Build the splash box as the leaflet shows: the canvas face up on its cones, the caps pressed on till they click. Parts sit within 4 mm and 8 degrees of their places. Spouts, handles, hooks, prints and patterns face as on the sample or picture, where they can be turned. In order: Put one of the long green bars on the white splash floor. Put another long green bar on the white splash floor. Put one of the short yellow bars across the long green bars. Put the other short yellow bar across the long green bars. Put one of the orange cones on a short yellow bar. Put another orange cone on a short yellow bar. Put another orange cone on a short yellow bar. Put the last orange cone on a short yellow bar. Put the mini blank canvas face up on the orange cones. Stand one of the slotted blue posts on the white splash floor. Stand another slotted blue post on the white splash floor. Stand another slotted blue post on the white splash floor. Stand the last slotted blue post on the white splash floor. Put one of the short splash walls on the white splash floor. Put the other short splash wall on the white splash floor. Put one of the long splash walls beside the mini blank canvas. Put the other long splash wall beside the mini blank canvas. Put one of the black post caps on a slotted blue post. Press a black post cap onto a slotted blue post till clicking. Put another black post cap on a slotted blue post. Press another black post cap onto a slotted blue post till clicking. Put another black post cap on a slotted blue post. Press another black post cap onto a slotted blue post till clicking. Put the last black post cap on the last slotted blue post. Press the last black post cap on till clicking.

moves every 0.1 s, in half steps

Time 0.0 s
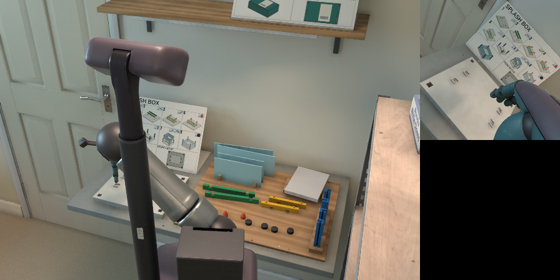C532 R418741588500600500508500600096t515488623i521606624m504606625r487607622l472604602e445647486

R503498499
B502503497
B507512490
B513525481
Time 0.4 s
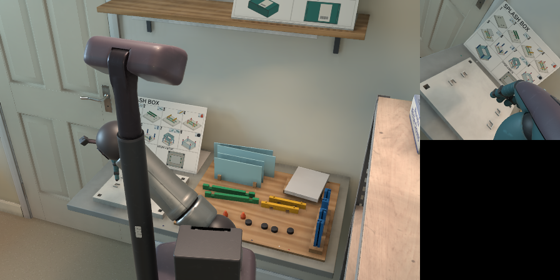C532 R419740591500600500510500599096t515488623i521606624m504606625r487607622l472604602e444647488

R497502501 B520536472
B525544465
B529550461
B530553459
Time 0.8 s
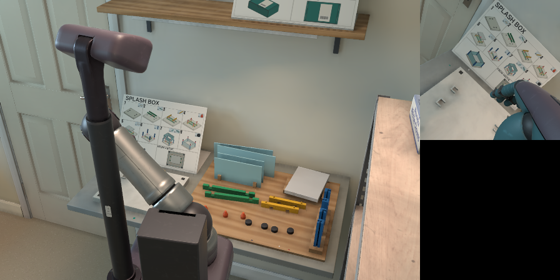C532 R415741613500600500521500598096t515488623i521606624m504606625r487607622l472604602e431647506

R503498499 B530552459
B528548461
B525542465
B520534472
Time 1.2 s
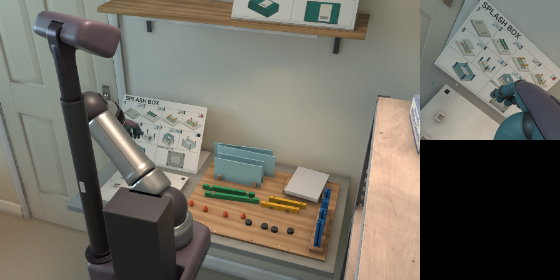C532 R416741637500600500532500595096t515488623i521606624m504606625r487607622l472604602e419646529

B513524481
B506512490
hold
hold
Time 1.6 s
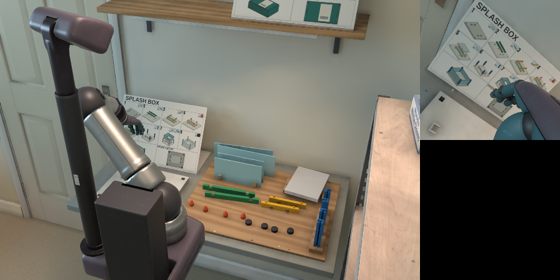C532 R417741642500600500534500594096t515488623i521606624m504606625r487607622l472604602e415646536

hold
hold
hold
hold
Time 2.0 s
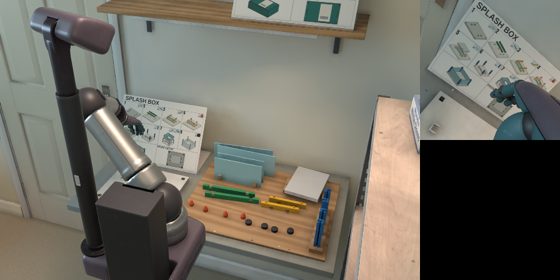C532 R417741642500600500534500594096t515488623i521606624m504606625r487607622l472604602e415647536

hold
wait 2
Ri501500500r500489501l500498501
Ri502500500m501500500r500458494l502476507
Ri502500500m502500500r502437467l506446496
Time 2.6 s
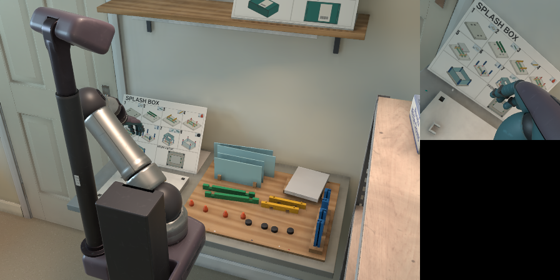C532 R417741642500600500534500594096t515488623i522605624m504606625r487591622l472598605e415647536

Rm502500500r503449447l507439468
Rr502476456l505461455
Rr501496479l501489465
Rl500501483
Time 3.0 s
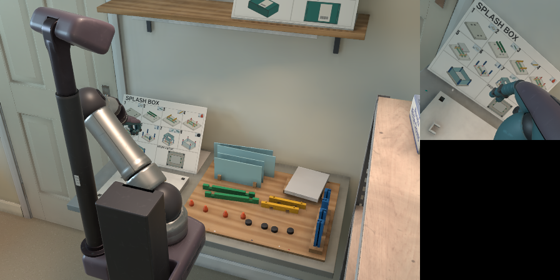C532 R417741642500600500534500594096t515488623i523606624m506606625r490539571l479538566e415647536

Rt500501500i501499500m500499500r500501495
R512498496t500512501i501485501m500488500l501500497
R528500493i500485501
R555506488t500514501i500487500m500488500
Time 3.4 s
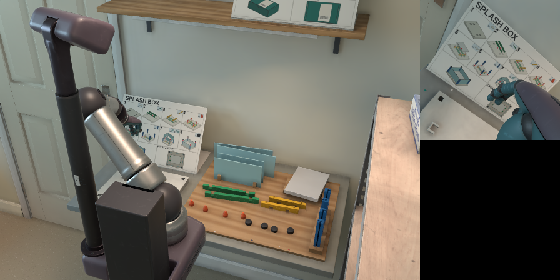C532 R418741642500600500534500594089t515494624i524596626m506600625r490540566l479539560e416646537

R583518483t500512500i500489500m500488500
R611532476500498500500t500513500i500488500m500488500
R633544474t500513500i500488500m500488500
R646552472t500512500i500488500m500488500
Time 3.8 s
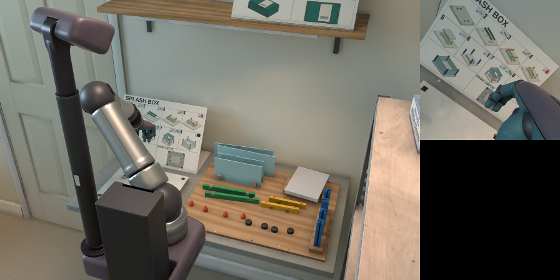C532 R435745639500600500534500594054t515512624i524579625m506583625r490540566l479539560e423642539

R651556470500498500500t500510500i500488500m500488500
R652558468500496500500t500509500i500488500m500488500
R652560468t500509500i500495500m500489500
R651560470502496501500t500508500i500496500m500495500
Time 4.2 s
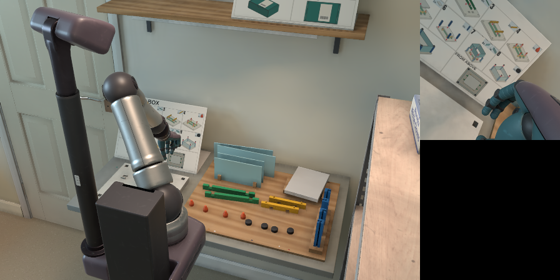C532 R457754634500600499532500595031t515523625i524566626m506570626r490540566l479539560e440639548

R651560470t500504500m500496500
R651560470502496501500t500500499
R651560470t501508498i499495499m500494498r500500499l500500498
R651560470t500501500i500499500m500499500r500499500l500500499
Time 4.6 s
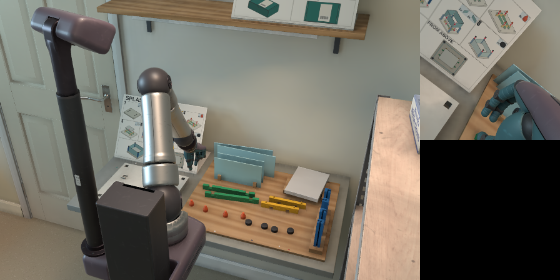C532 R485766629500600500530500595020t515529624i524563625m506563625r490540566l479539560e464640556

R651562470500498500500t500508499i499496499m500497499r500500499l500500499
R644560471t499498501i500502500m500502501r500500501l500500501
R631558473
R604550478502498501500
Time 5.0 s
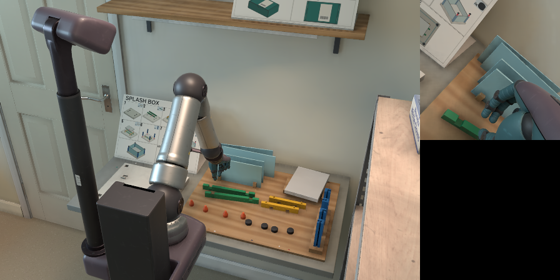C532 R509777625500600500529500596016t515531624i523563625m506563625r490540566l479539559e490647559

R576544483
R546530489
R524516494
hold
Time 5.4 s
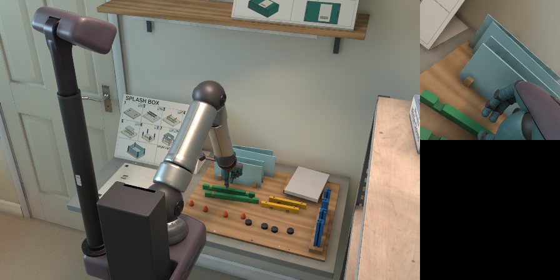C532 R519783623500600500528500596018t515530624i523564625m506564625r490540566l479539560e501652558

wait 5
R501498496
hold
hold
hold
R500512500
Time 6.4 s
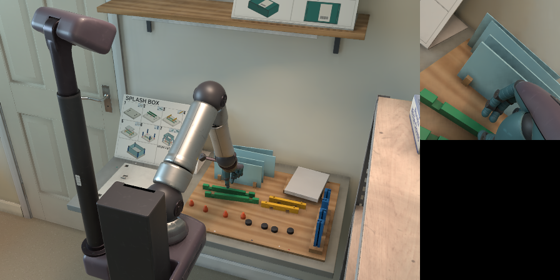C532 R520783623500600500528500596018t515530624i523564625m506564625r490540566l479539560e501652558

R501526503500502500500
R501538504
R501538503
R500526500
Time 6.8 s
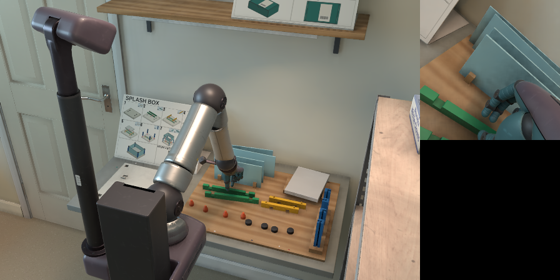C532 R520788624500600500529500596018t515530624i523564625m506564625r490540566l479539560e501656561

R501514498
R501504498500500500500
Rt500505500i500496500m500495500
hold
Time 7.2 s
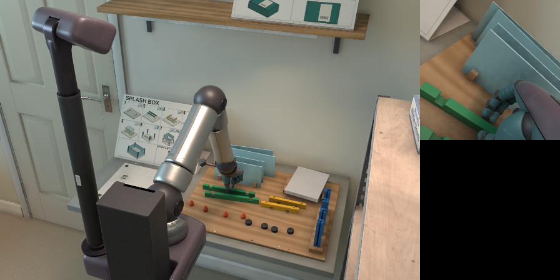C532 R520790624500600500529500596017t515531624i523563625m506563626r490540566l479539560e502658562

Rt500505500i500496500m500495500
Rt500505500i500496500m500495500
Rt500500499i500496500m500500499
Rt500504499i500499500m500497499
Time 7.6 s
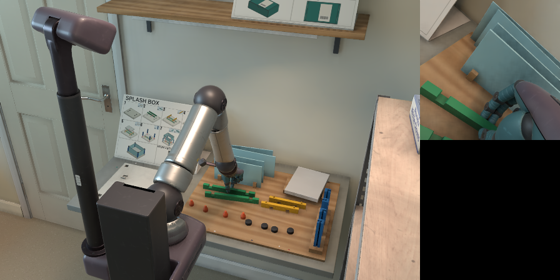C532 R520790624500600500529500596010t515533625i524559626m506559626r490540566l479539560e502658562

Rt501512496i499497498m500494497r500500498l500500498
Rt502520493i499494497m500491496r500500497l501500497
Rt502521492i499492497m499490495
Ri499491497m499490495r500500497l501501497
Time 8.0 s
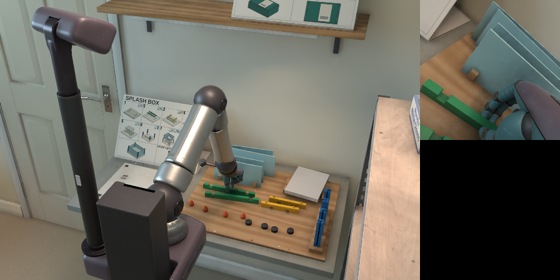C532 R520790624500600500529500596008t515536624i524559625m506558625r490540564l479539557e502658562

Rt502519493r500500497
Rl500500498
Ri498491497r500500497l500500498
hold
Rr500501497l500501498
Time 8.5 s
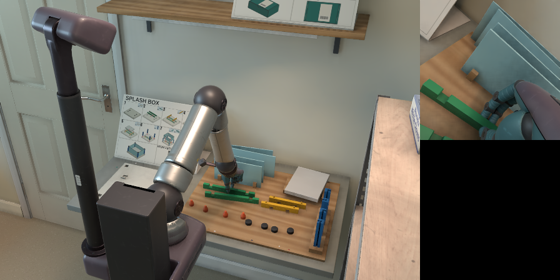C532 R520790624500600500529500596008t515536624i524559625m506558625r490540560l479540554e502658562

R498490499
R496476499
R478464501r500501498l500501498
R454458505497500501500
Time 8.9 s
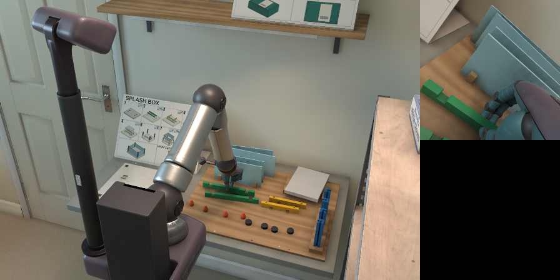C532 R519787624500600500529500596008t515536624i523559625m506558625r490541558l478541552e501656561

R419460513
R385466518495502502500r499501499
R360474524492502504500
R347482523490502503500
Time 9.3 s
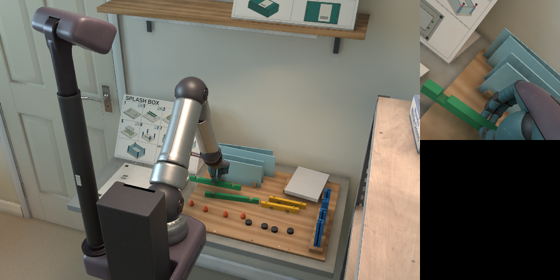C532 R502781627499600497530503595008t515536624i523559625m506558625r490542556l478542551e484650563

R342488526490502503500
R340492525490504503500
R340494525490504505500
R340496525490504505500
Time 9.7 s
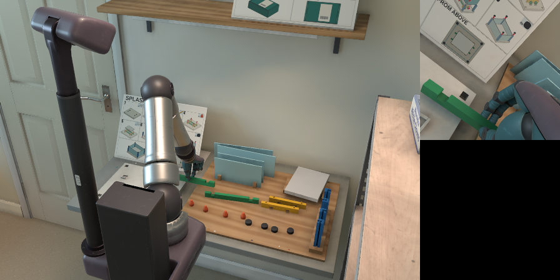C532 R479780631497600492531508595008t515536624i523559625m506558625r490542556l478542551e458650565

R340498525490502505500
R340500525490502505500
R347500523492502504500
R361504520495502502500
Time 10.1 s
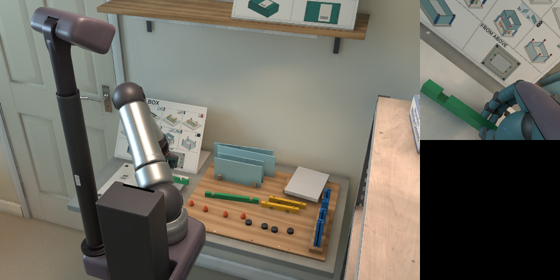C532 R449780636494599486532516593008t515536624i523559625m506558625r490542556l478542551e437655562

R386506516497502503500e428536487
R415512512e451532493
R447512506
R473506503
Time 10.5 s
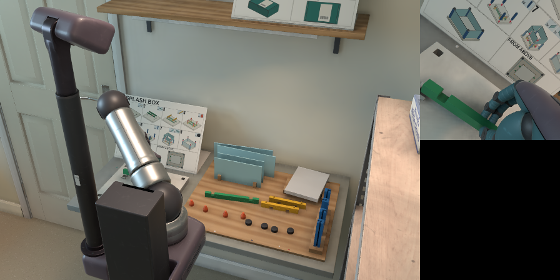C532 R432782638492598484533518593008t515536624i523559625m506558625r490542556l478542551e427661560

R491502501500500500500
R498498499
hold
hold
R503502497502498501500
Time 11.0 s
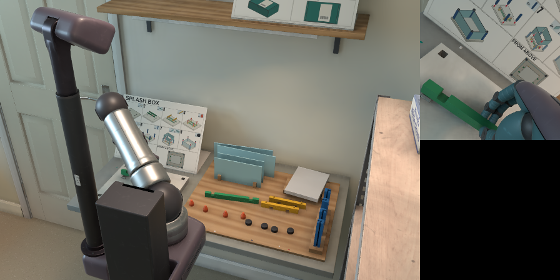C532 R431783638492598484533518593008t515536624i523559625m506558625r490542556l478542551e426662560

R505508498503498503500
R505510498
R503510497
R501508498t501518494r500501500
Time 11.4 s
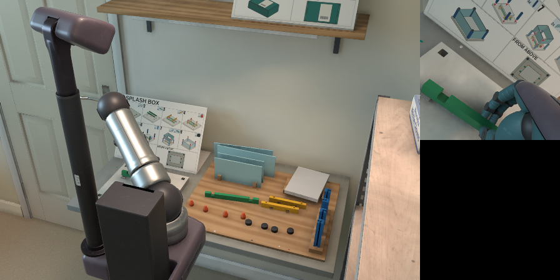C532 R431784639491598485532517593008t515536624i523559625m506558625r490542556l478542551e427662561

R501506496
R505504498
R508502495501500498500
R508502496
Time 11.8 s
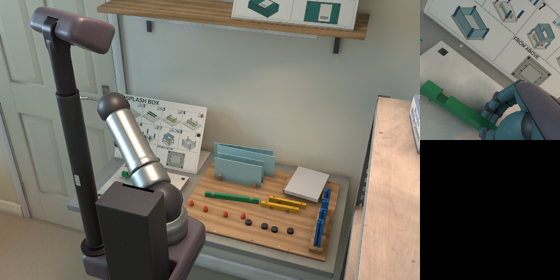C532 R432785638491599485532517593008t515535624i523558625m506558625r490543556l478542551e427663561

R505502498499500497500
R506502500
R506502502501500498500
R503504499510500495500
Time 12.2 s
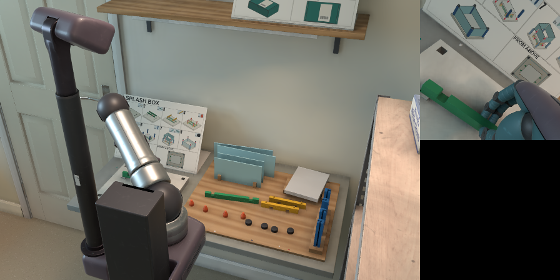C532 R432786639492599485532517593008t515536624i523559625m506558625r490543556l478542551e426663562

R499504491522500491500
R497504486529500489500
R497504486532500488500
R497502490522500491500
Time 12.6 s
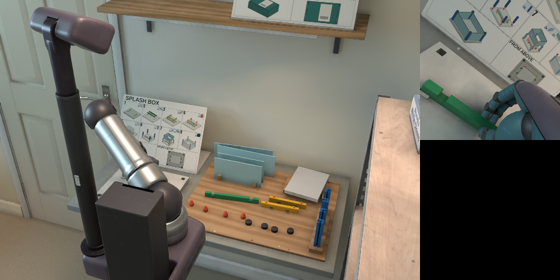C532 R432787638498600498533502594008t515535624i523558625m506558625r490543556l478542551e415667556

hold
R501500498505500498500
hold
hold
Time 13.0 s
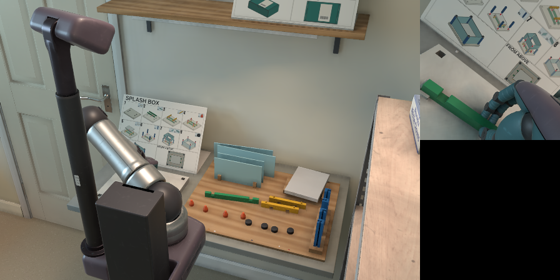C532 R431787638500600504533496594008t515535624i523558625m506558625r490543556l478542551e410670553

Rt501519493i498491496m500491496
Rt500510497i499495498m500496498
Rt501500500i501500500m499500500
Rt500498500i500502500m499502500
Rt500496500i500504500m500504500
Rt500494500i500507500m501507500r500499502l500499501
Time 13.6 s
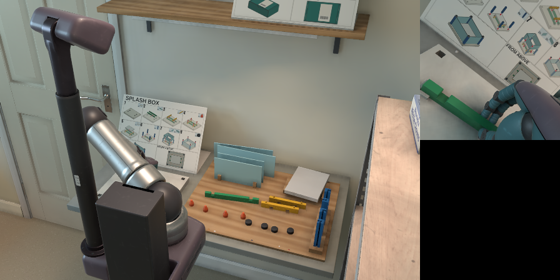C532 R431787638500600504533496594012t515533625i524560625m505560625r490543556l478542551e410670552

Rt500494500r500499504l501497503
Rt500497500i500502501m500503500l501498505
Rr500499506
R501488496i500499500l500500502
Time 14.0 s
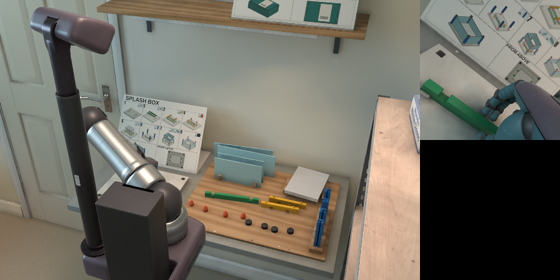C532 R431787638500600504533496594023t515528625i524565626m506566625r490541561l479539555e410670552

R501474496r500499505l500500502
R513462494r500500502
R531458490r500500502l500500502
R560460481500498500500t500496500i500504500m500504500
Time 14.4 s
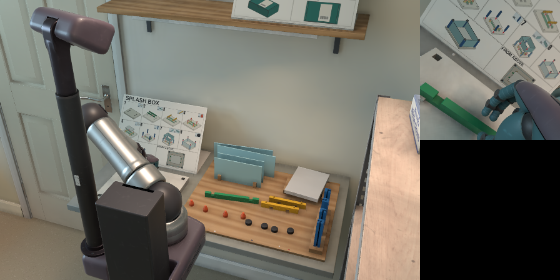C532 R433782637500600504533496594022t515528625i524565625m506566625r490541565l478539557e412666552

R591468473l501500502
R617476466499496502500t500497500
R636484460497496501500
R645490457497494501500
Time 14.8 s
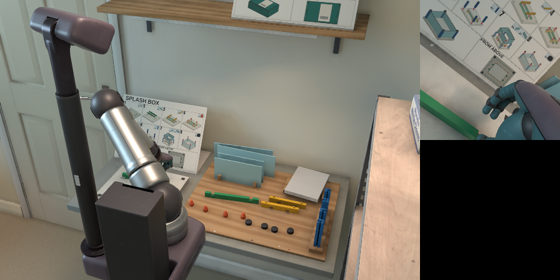C532 R451778633500600503531497595030t515524625i524569625m506569625r490541566l479539559e427655556

R648496456498494499500
R649500454498494499500
R649502454498494499500
R649502454497494501500e652480515
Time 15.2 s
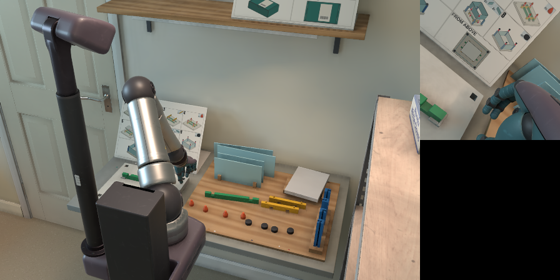C532 R476778625501600502528498596030t515524625i524569625m506569625r490541566l479539559e451649562

R650502455497494501500
R650504456497494501500
R648506456498494499500
R641508457
